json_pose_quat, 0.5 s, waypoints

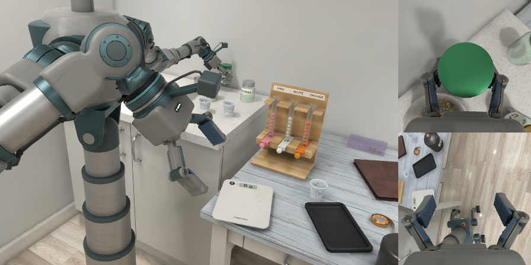R 351 -365 422, 62 14 -77, -13 -95 -28, 96. L 279 898 195, 66 29 -69, 41 -91 1, 63. Base. Camera 395 -822 698, -13 89 -43, 99 16 4
{"right": {"position": [0.351, -0.365, 0.422], "rotation": [0.114, -0.934, 0.107, -0.320], "gripper": 0.096}, "left": {"position": [0.279, 0.898, 0.195], "rotation": [0.080, -0.899, -0.195, -0.384], "gripper": 0.063}, "base": [0.000, 0.000, 0.000]}

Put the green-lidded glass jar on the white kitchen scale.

{"right": {"position": [0.350, -0.366, 0.422], "rotation": [0.115, -0.934, 0.108, -0.320]}, "left": {"position": [0.282, 0.815, 0.277], "rotation": [0.044, -0.912, -0.109, -0.392], "gripper": 0.054}}
